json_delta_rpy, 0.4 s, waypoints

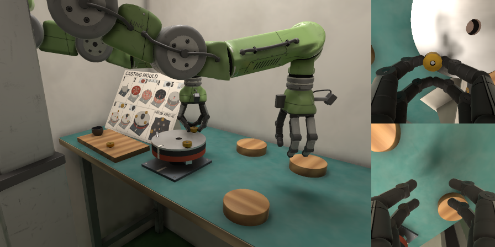R 373 -429 140, 0 0 -100, -84 -55 0, 49, tips 18 -33 147, 18 33 146, -18 33 147, -18 -32 147. L 472 -78 108, 0 0 -100, -61 79 0, 21, tips 18 17 145, 18 -20 146, -18 -5 141, -18 5 141. Base. Camera -304 -528 406, 81 50 -30, 52 -85 -2

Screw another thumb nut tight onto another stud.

{"right": {"position": {"x": -0.3, "y": 0.1, "z": 0.1}, "index": {"index_x": 0.0, "index_y": 0.3, "index_z": 0.0}, "middle": {"middle_x": 0.0, "middle_y": 0.3, "middle_z": 0.0}, "ring": {"ring_x": 0.0, "ring_y": -0.3, "ring_z": 0.1}}, "left": {"position": {"x": 3.2, "y": -14.0, "z": 1.3}, "rotation": {"roll": 0.0, "pitch": 0.0, "yaw": -56.0}, "grip": 0.05, "thumb": {"thumb_x": -0.5, "thumb_y": -25.8, "thumb_z": -12.7}, "index": {"index_x": 0.0, "index_y": 39.5, "index_z": -21.4}, "middle": {"middle_x": 0.0, "middle_y": 21.5, "middle_z": -13.3}, "ring": {"ring_x": 0.0, "ring_y": -22.3, "ring_z": -13.4}}, "base": {"forward": -0.1, "left": 0.0, "turn_left": 0.0}}
